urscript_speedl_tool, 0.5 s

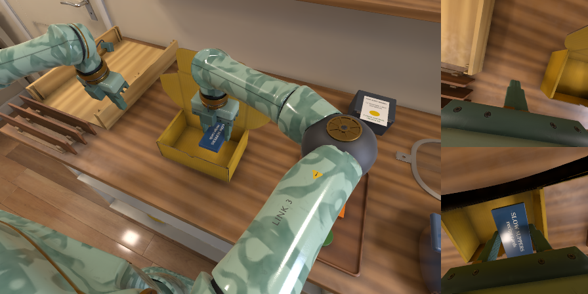R -24 494 405, 0 100 0, 91 0 -42, 57. L -301 456 484, 8 98 16, 92 -1 -39, 0. Base. Camera 605, -2 81 58, 100 3 0

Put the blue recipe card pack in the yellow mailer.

speedl(in_tool([-0.003, -0.003, 0.176, 0.00, 0.00, 0.00]), a=5) # right
rq_move(133) # right
speedl(in_tool([0.000, 0.000, 0.000, 0.00, 0.00, 0.00]), a=5) # left
rq_move(255) # left
set_base([0.000, 0.000, 0.000])
